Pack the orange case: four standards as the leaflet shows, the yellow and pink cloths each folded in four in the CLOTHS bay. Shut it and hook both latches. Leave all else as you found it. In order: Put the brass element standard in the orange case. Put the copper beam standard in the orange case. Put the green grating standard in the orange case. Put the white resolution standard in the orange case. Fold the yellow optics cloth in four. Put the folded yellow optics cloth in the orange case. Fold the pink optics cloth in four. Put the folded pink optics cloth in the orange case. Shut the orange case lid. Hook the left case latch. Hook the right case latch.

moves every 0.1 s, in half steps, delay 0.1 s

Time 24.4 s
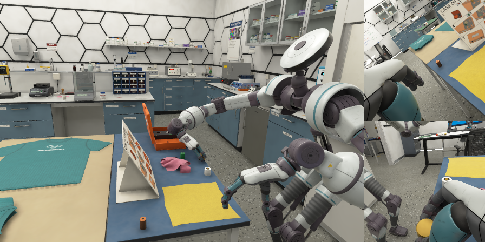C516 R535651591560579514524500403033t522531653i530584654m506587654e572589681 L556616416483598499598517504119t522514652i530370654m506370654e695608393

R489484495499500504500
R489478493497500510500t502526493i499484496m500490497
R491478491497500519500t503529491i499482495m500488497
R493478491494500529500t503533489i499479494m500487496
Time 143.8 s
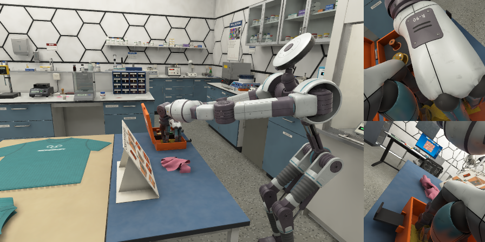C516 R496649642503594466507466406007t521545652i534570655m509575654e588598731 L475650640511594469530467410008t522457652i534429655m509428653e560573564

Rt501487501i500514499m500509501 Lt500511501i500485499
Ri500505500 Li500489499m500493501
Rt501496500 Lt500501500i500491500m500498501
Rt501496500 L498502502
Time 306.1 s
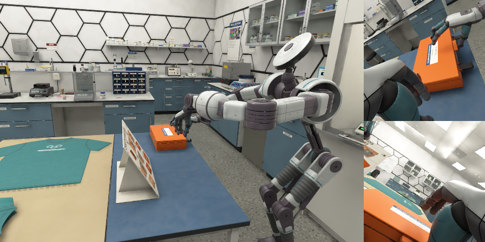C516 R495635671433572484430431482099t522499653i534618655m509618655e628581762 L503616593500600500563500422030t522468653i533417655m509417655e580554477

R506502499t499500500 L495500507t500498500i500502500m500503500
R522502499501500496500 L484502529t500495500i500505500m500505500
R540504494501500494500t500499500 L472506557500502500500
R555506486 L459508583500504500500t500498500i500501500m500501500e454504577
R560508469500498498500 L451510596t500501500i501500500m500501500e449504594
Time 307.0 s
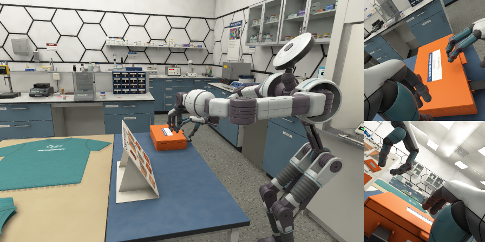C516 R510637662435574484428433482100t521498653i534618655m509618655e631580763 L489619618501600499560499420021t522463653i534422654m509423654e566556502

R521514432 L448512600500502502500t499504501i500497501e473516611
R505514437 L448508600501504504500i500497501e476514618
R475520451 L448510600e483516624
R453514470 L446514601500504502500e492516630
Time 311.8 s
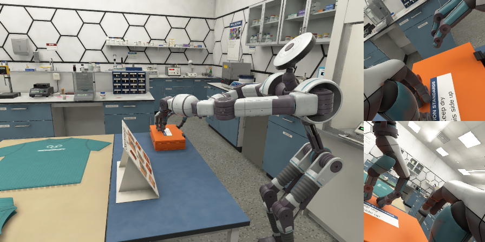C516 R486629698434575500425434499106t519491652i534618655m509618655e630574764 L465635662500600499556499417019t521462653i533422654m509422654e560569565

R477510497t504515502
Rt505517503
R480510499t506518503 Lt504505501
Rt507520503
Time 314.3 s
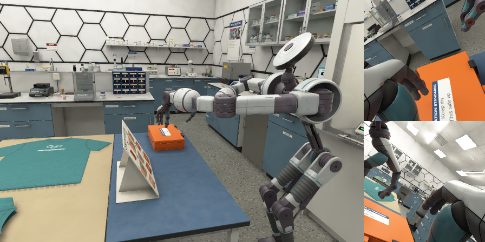C516 R506616704433574500426433499096t523502654i534618655m509618655e647555771 L469622655499600499561500420060t521482653i533402654m509402654e558561548

R523476507 L559484407502482498500
R511490505 L558484409500482498500
L558486409500480498500
L558486407499480496500e528470395
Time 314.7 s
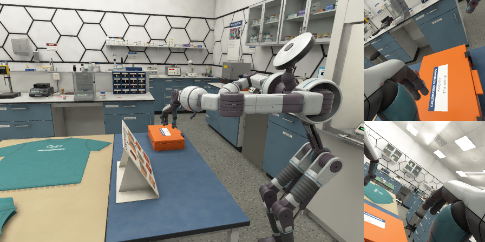C516 R512610705433574500426433499100t522498654i534618655m509618655e653547771 L483617634499600500572501430060t521482653i533402654m509402654e562552515

L557484405499482496500e532472398
L559482407500482498500e537474402
L556486411498482498500e538482410
L551486420498482498500e536480424
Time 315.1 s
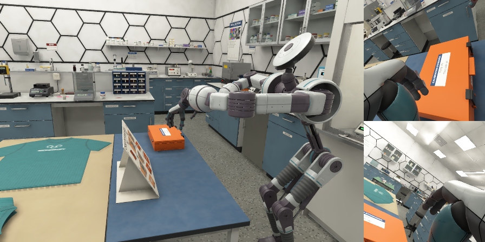C516 R512610705433574500426433499100t522498653i534618655m509618655e653547771 L495614616499600501580501441060t521482653i533402654m509402654e569547495

L541490434497486496500
L531490449500490498500
L520496469500494498500
hold
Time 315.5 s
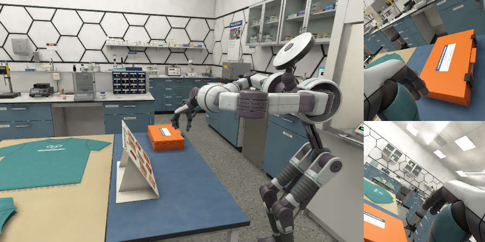C516 R512610705433574500426433499100t522498653i534618655m509618655e653547771 L503611604499600500585501448060t521482653i533402654m509402654e574546486

L500500498
hold
hold
hold
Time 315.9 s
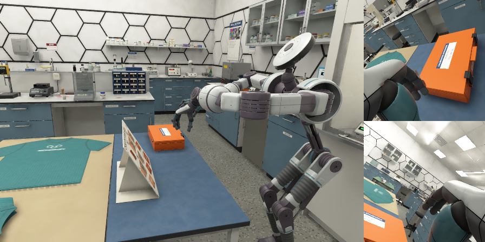C516 R512610705433574500426433499100t522498653i534618655m509618655e653547771 L504611603500600500586500449060t521482653i533402654m509402654e575546484

hold
hold
hold
hold
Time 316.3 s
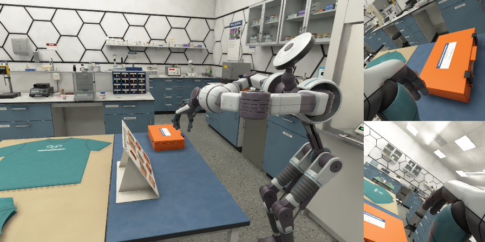C516 R512610705433574500426433499100t522498653i534618655m509618655e653547771 L504611602500600500586500449060t521482653i533402654m509402654e575546484

hold
hold
hold
hold
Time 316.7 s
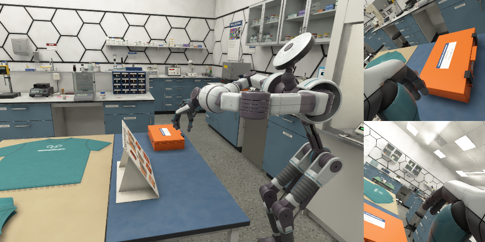C516 R512610705433574500426433499100t522498653i534618655m509618655e653547771 L504611602500600500586500449060t521482653i533402654m509402654e575546484

hold
hold
hold
hold
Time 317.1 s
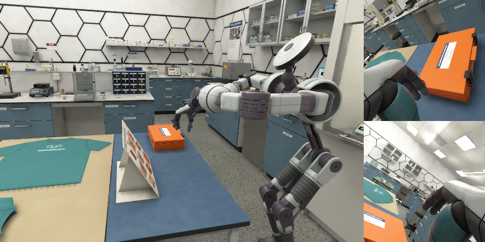C516 R512610705433574500426433499100t522498653i534618655m509618655e653547771 L504611602500600500586500449060t521482653i533402654m509402654e575546484

done
